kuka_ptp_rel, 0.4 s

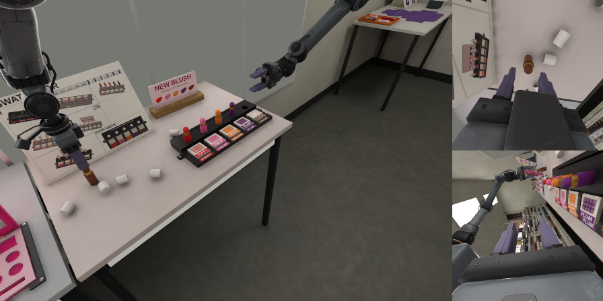R joints 13 49 -78 94 -11 45 -76, 221 -42 175, -1 100 1, 0 1 -100, 46. L joints 64 72 -111 71 -44 7 4, 356 608 108, 0 -1 -100, -100 -2 0, 48. Torso joints 669. Base. Camera -345 612 598, 56 -49 -67, -68 -73 -4

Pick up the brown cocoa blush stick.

L: PTP_REL {A1 -0.22, A2 -0.45, A3 -0.10, A4 -0.50, A5 0.04, A6 -0.06, A7 0.05}
